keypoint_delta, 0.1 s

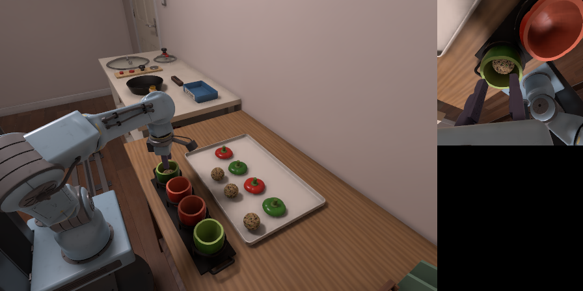R -165 481 561, 1 100 1, 0 1 -100, 36. Camera 587, 0 59 81, 100 0 0

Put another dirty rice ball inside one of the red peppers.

R531490505501501510495499485
